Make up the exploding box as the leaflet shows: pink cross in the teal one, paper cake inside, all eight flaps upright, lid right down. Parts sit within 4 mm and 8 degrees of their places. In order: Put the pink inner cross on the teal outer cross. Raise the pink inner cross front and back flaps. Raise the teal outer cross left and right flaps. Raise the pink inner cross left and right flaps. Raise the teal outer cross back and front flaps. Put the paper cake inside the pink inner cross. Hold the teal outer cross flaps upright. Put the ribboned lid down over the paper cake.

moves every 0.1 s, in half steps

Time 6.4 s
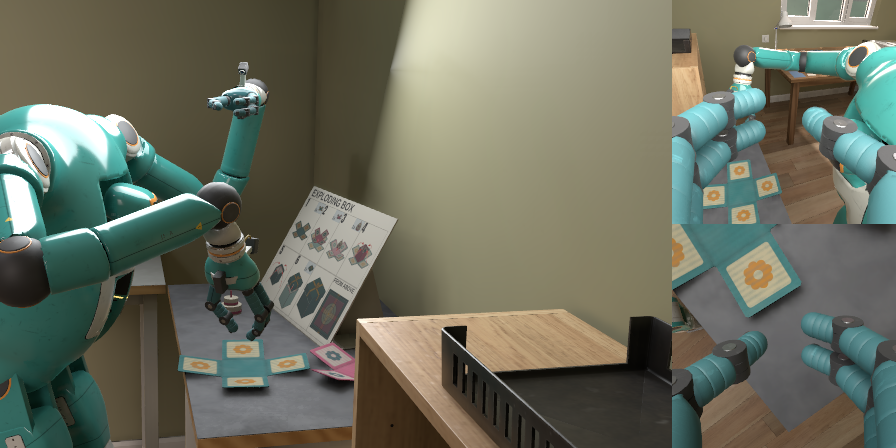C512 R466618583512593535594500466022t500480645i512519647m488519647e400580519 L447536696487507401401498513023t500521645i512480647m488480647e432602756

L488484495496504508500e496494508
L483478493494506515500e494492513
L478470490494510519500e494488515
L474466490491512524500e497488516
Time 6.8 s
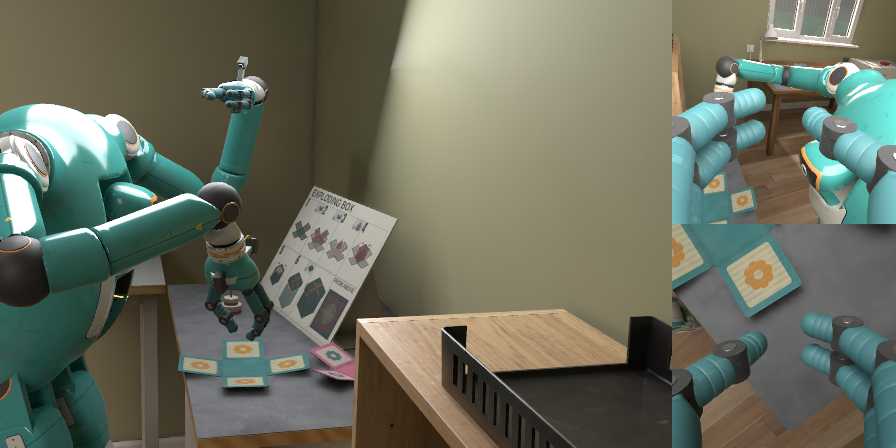C512 R466618583512593535594500466022t500480645i512519647m488519647e400580519 L443530695481500402403488519023t500521645i512480647m488480647e431600758

L470458491490514528500e495486518
L468454492491518537500e494484521
L463446491491520543500e493478523
L465442490489522550500e489478525
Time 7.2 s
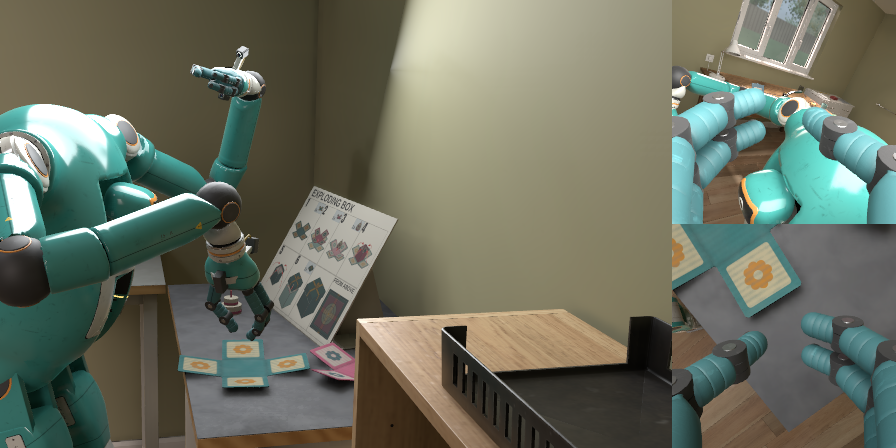C512 R466618583512593535594500466022t500480645i512519647m488519647e400580519 L436519693470486406413462533023t500521645i512480647m488480647e430596763

L470436493489524558500e490476526
L477434493492526566500e488472527
L487434492494526571500e487470530
L499432492496528579500e485466530
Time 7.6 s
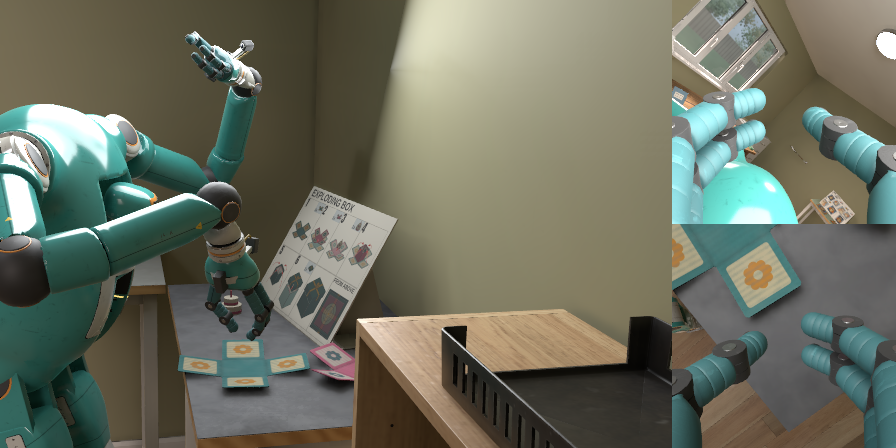C512 R466618583512593535594500466022t500480645i512519647m488519647e400580519 L432503691465464413450429549023t500521645i512480647m488480647e427589769

L516436491497528587500e484466528
L530438488497528594500e482462529
L551450483497526602500e480462530
L571464479499526608500e478458530
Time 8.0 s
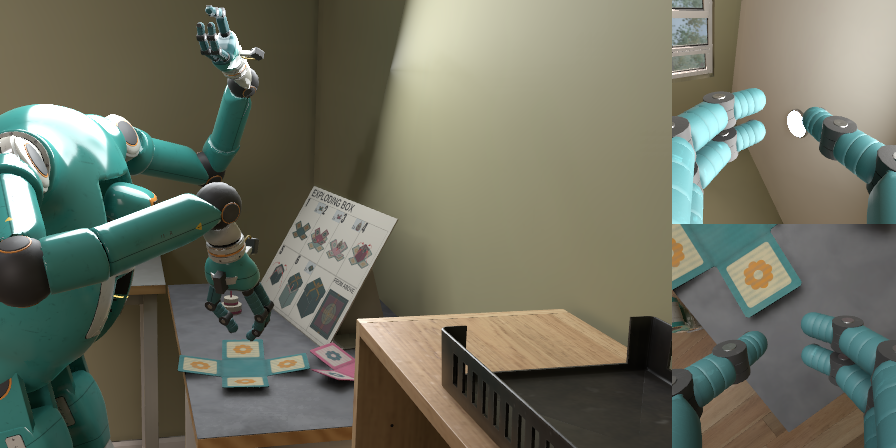C512 R466618583512593535594500466022t500480645i512519647m488519647e400580519 L441491688482443420520418554023t500521645i512480647m488480647e424581776

L587484476499522612500
L601504474499518618500
L607528474497514621500
L606546478495510621500
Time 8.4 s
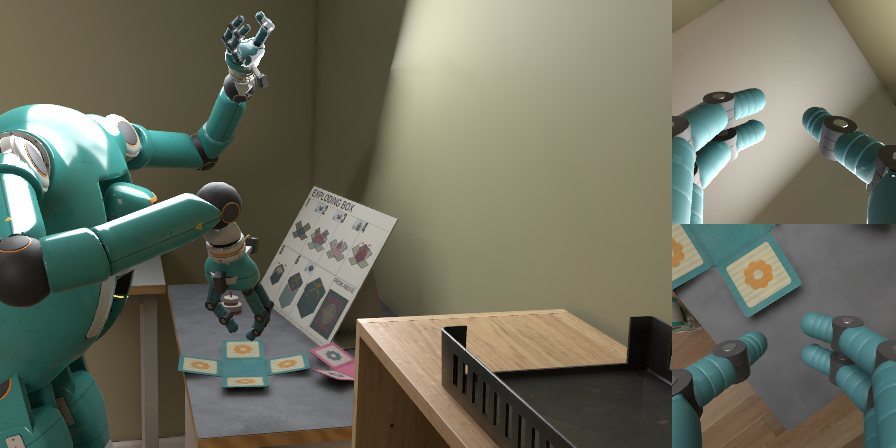C512 R466618583512593535594500466022t500480645i512519647m488519647e400580519 L464494683525444421582468548023t500521645i512480647m488480647e419571781

L601554488488506619500
L595554503481500618500
L588552518473496616500
L582550532463492613500
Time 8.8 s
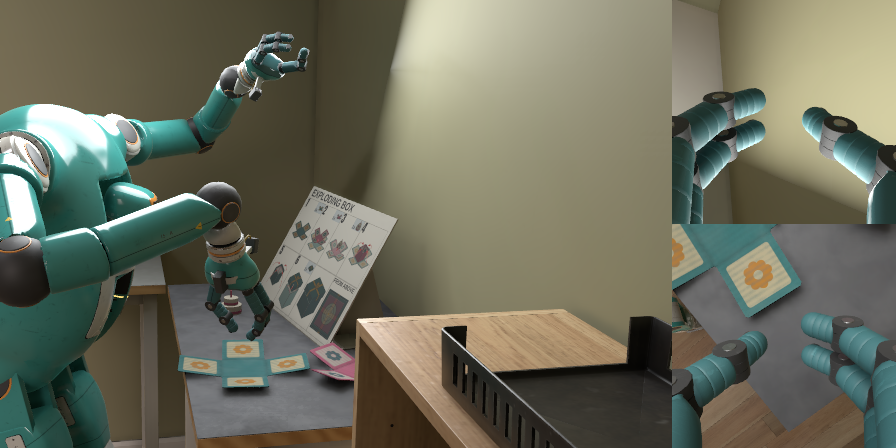C512 R466618583512593535594500466022t500480645i512519647m488519647e400580519 L483504684560467427579541546023t500521645i512480647m488480647e417560784

L574554541456488611500
L561562545454484610500
L543570543455484607500
L523574537458484604500e509486495
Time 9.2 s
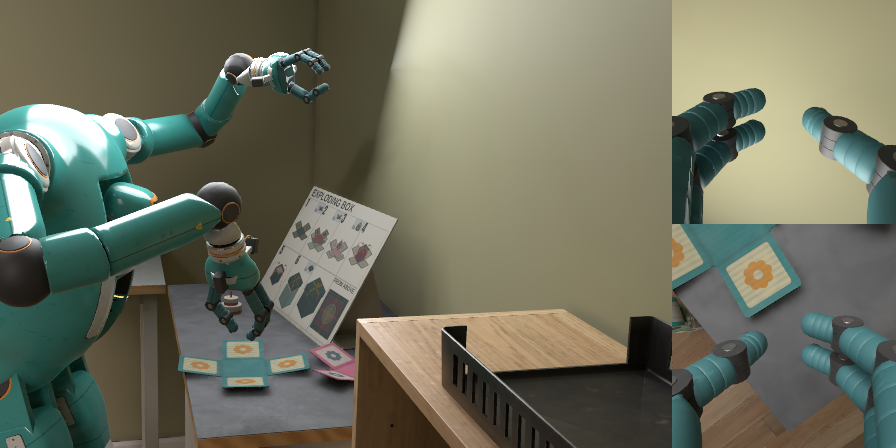C512 R466618583512593535594500466022t500480645i512519647m488519647e400580519 L497521694580509440505597522023t500521645i512480647m488480647e418556783

L503576528463484600500e513492494
L483574520468484595500e513492494
L467566515472484589500e511492494
L454556513479486583500e511492494
